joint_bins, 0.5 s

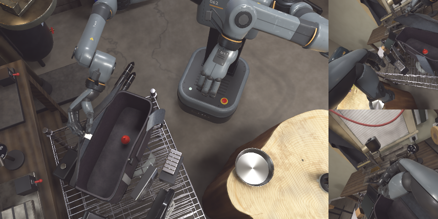R joints 86 66 -67 64 -112 42 -68, 821 -263 371, 72 56 -40, 55 -82 -16, 10, tips 17 43 122, 25 61 124, 6 77 124, -14 63 121. L joints 110 62 -63 109 90 -92 65, 533 47 441, -1 2 -100, -99 13 1, 66, tips 17 -5 124, 27 -88 125, 6 -88 125, -16 -88 121. Torso joints 487. Camera 970 107 1219, -34 -18 -92, -40 92 -3

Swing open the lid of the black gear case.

112 164 134 173 123 123 183 0 128 128 128 128 128 128 128 127 128 128 129 128 109 83 110 87 108 173 67 175 128 128 128 128 128 128 128 128 128 128 128 128 128
